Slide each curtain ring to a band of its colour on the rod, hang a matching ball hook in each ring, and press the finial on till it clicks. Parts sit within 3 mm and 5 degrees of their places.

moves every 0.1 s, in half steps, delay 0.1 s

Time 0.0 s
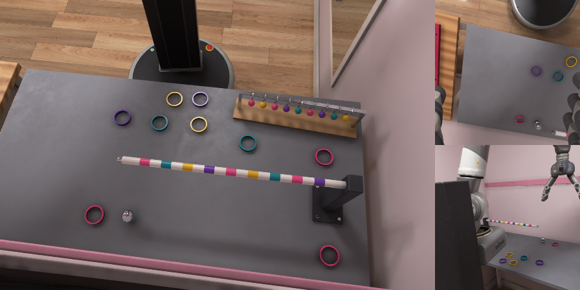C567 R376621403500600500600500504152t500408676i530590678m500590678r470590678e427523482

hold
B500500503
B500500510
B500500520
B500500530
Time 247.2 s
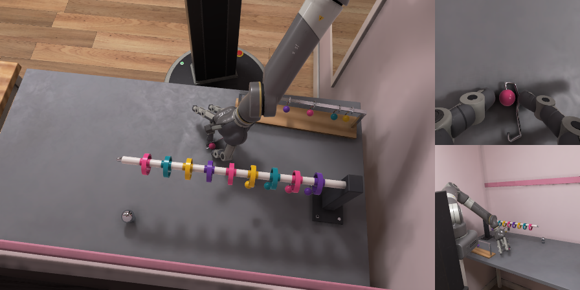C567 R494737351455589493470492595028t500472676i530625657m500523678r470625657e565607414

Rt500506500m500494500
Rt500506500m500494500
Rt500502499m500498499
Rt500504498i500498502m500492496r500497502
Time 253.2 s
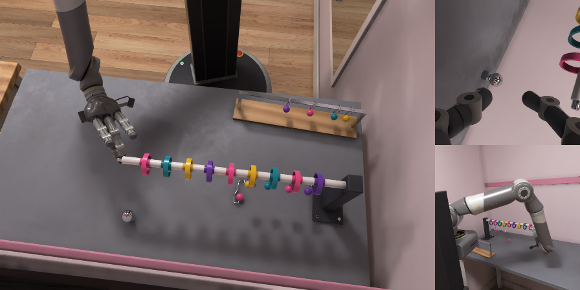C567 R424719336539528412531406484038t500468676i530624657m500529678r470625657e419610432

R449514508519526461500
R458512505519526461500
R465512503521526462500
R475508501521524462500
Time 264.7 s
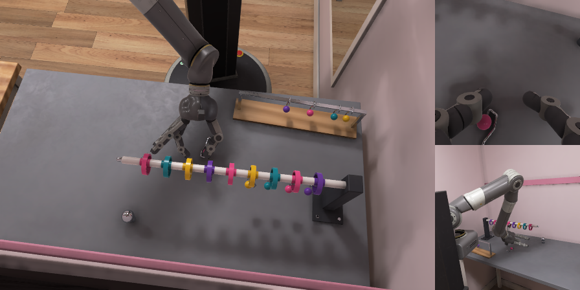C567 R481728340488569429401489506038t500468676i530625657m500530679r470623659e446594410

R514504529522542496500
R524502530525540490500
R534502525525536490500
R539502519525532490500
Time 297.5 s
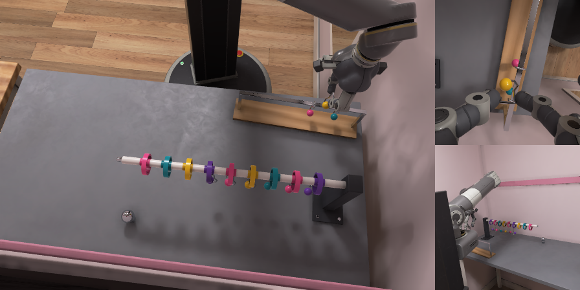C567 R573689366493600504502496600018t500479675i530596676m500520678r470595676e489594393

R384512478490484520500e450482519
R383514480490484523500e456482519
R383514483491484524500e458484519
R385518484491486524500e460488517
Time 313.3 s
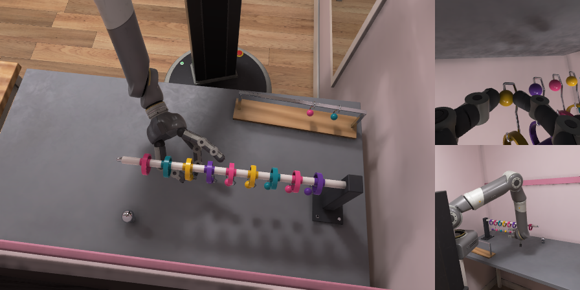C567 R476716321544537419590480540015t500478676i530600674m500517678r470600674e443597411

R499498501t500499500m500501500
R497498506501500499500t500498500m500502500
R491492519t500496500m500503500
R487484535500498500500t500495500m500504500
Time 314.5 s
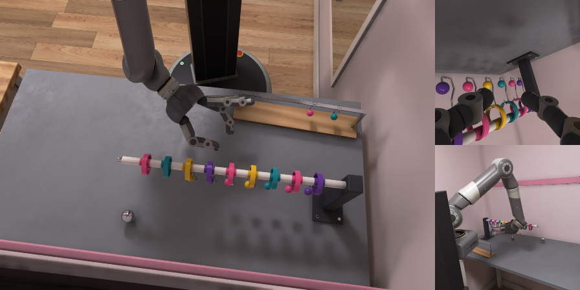C567 R502704345573552455565471570035t500470676i530624657m500528678r470622660e455578414

R610492525523456516500r500503497
R613498519522458520500r500503497
R614498517522462526500i500502498r500503497
R613500522521464527500i500503497r500503497
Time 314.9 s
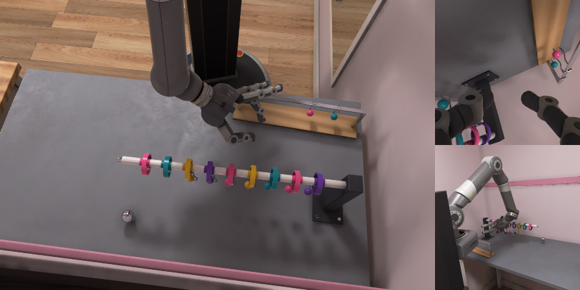C567 R526703351574566489544465582035t500470676i530622659m500528678r470620661e475573409

R607500525518466530500r500503497
R605502525516470533500e613490500
R605500528510474536500r500503497e605492509
R605500531506474538500r500507494e610494516
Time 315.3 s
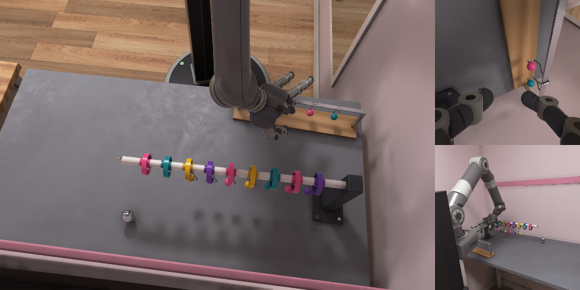C567 R552704358552584517531463587035t500470676i530622659m500528678r470618663e506569408

R603500532502476537500
R605500533499478537500r500508493
R602500533496478534500r500503497
R602500533493478534500
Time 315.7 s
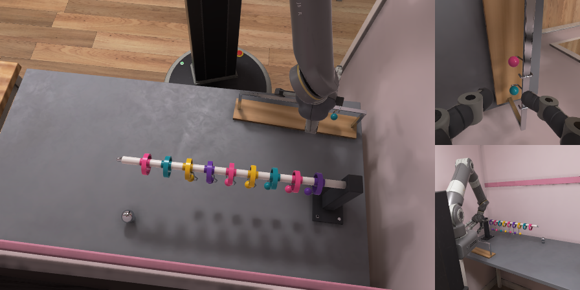C567 R572704364528593523525470592035t500470676i530622659m500528678r470625657e525569412

R589500530491482530500
R570500524493486523500
R543498515495492514500
R516500506
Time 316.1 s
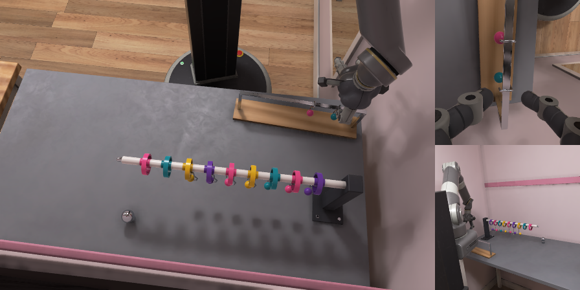C567 R590704370504598520518479596035t500470676i530622659m500528678r470625657e549573422

R501500501
R499500499500500500500
R500500500
hold
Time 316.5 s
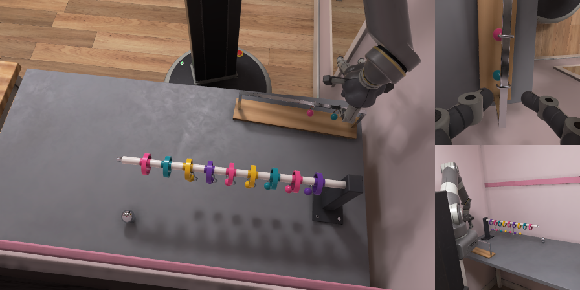C567 R590704370503598520518480596035t500470676i530622659m500528678r470625657e549573422

R500508500e507506501
R499526499e521518500
R499538499e524524497
R500540500
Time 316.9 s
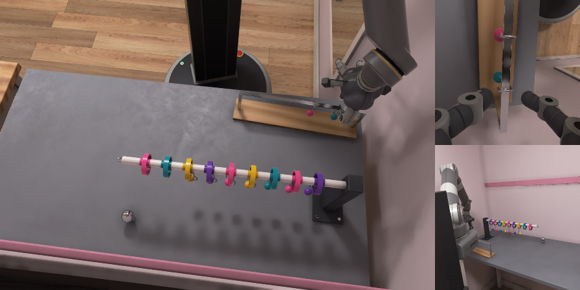C567 R590708370504598520518480596035t500470676i530622659m500528678r470625657e551575422

R499528499
hold
R500502500
hold
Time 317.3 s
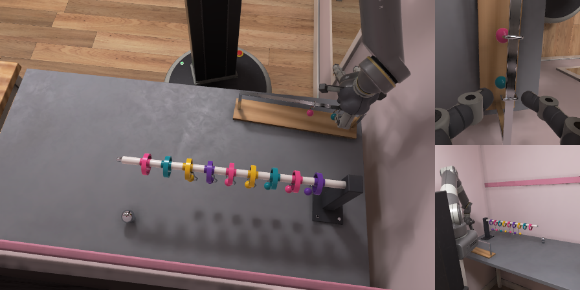C567 R590713370504598520518480596035t500470676i530622659m500528678r470625657e554579421

hold
Rt500505500i500502498m500494500
hold
Rt500505500m500494500
Rt500505500i500503497m500494499
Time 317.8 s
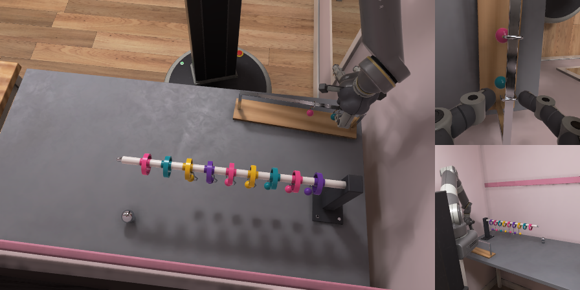C567 R590713370504598520518480596027t500473676i530621660m500523679r470625657e554579421

Rt500505500m500494499
Rt500505500m500499499
Rt500505500
Rt500502499m500495498r500499501
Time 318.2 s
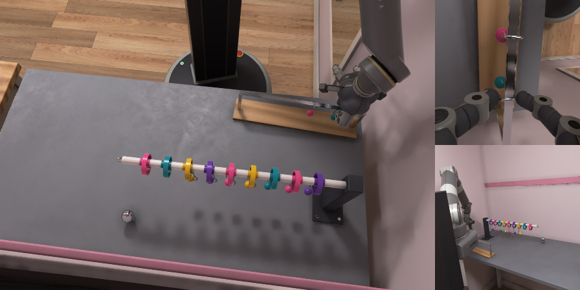C567 R590713370504598520518480596020t500478676i530621661m500521678r470625657e554579421

Rt500503498i500501499m500489497r500494505
Rt500506497i500496503m500485495r500493506
R500490500506498500500i500493505m500487496r500492506
R499472499514498497500i500493505r500492506
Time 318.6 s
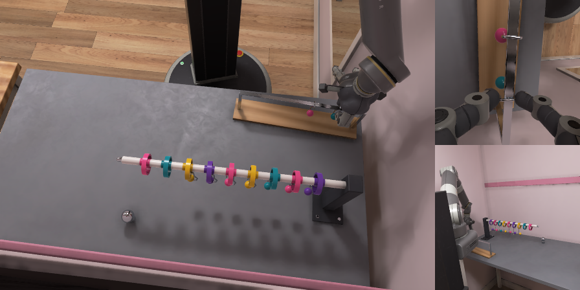C567 R590713370503598520518479596018t500478676i530616665m500519677r470619661e554579421

R499466504521500495500i500496503r500492506
R502472518527502495500r500492505
R505466524525500496500i500501499r500492505
R505446518517500496500r500492505
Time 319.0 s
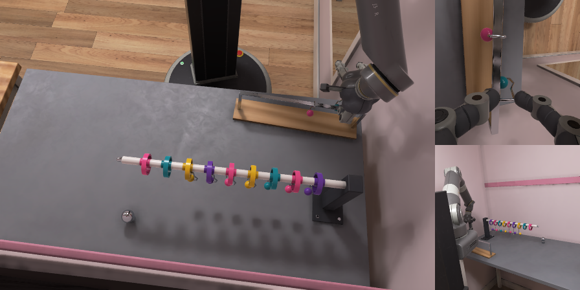C567 R590706373507593536517463591018t500478676i530608670m500519678r470609668e550580417

R501428511508500500500m500489497r500492505
R493416505r500492505
R471430496499494507500r500493504
R430462488495484517500
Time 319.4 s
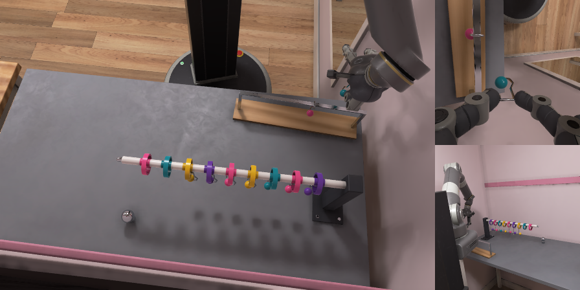C567 R590690375506591540516459590018t500478676i530604673m500519678r470600674e546574419

R399490486491478522500e489480512
R389504485490476520500
R383508486489478517500
R383508486488482513500e498476526
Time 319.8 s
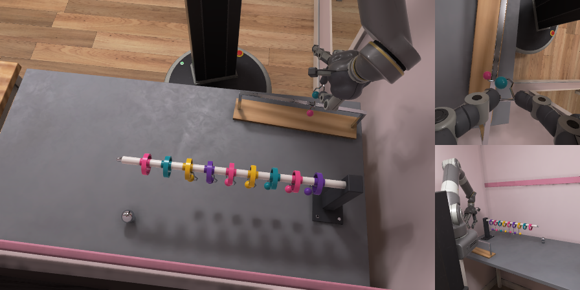C567 R564688371486593533506468595018t500478676i530603673m500519678r470597676e542567423

R383510486486482509500e516480536
R382510487488482508500e529486540
R383508488486484506500e531494537
R382508487486486503500e528496531
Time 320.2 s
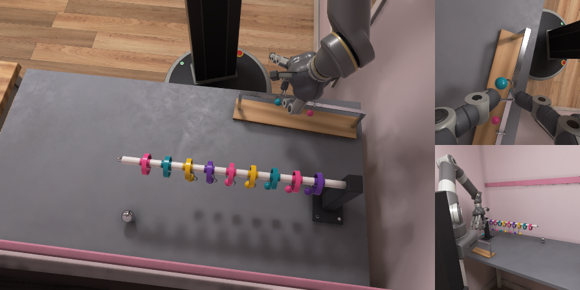C567 R541690368478595523496476597018t500478676i530603673m500519678r470597676e545564429

R379510487485486502500e522502520
R380514486485486502500e517504511
R382520487486484503500e508508500
R383526488486484506500e508514488
